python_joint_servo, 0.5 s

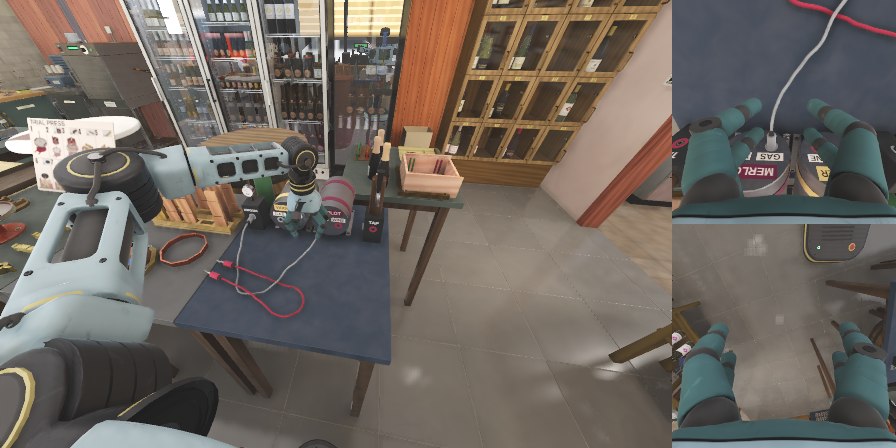R joints 2 129 16 98 -48 99 106, 384 -382 332, 0 0 -100, 0 100 0, 112, tips 19 -66 131, 19 66 131, -19 66 131, -19 -66 131. L joints 112 57 -115 91 -80 83 140, 516 325 110, 2 1 -100, -34 94 0, 47, tips 19 32 131, 19 -31 131, -19 -31 131, -19 31 131. Torso joints 670. Base. Head 27 40. Camera 130 38 530, 68 35 -64, 45 -89 0
right.servo_j([0.039, 2.246, 0.278, 1.710, -0.846, 1.733, 1.856])
right.gripper.move(0.112)
right.move_thumb(0.019, -0.066, 0.131)
right.move_index(0.019, 0.066, 0.131)
right.move_middle(-0.019, 0.066, 0.131)
right.move_ring(-0.019, -0.066, 0.131)
left.servo_j([1.947, 1.000, -2.002, 1.584, -1.390, 1.440, 2.448])
left.gripper.move(0.047)
left.move_thumb(0.019, 0.032, 0.131)
left.move_index(0.019, -0.031, 0.131)
left.move_middle(-0.019, -0.031, 0.131)
left.move_ring(-0.019, 0.031, 0.131)
torso.move(0.670)
base.move(0.000, 0.000, 0.000)
head.move(0.472, 0.698)

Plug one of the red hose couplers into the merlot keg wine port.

right.servo_j([0.035, 2.248, 0.279, 1.708, -0.846, 1.731, 1.856])
left.servo_j([2.060, 1.434, -2.008, 1.943, -1.498, 1.589, 2.784])
left.gripper.move(0.046)
left.move_index(0.019, -0.032, 0.131)
left.move_middle(-0.019, -0.032, 0.131)
left.move_ring(-0.019, 0.032, 0.131)
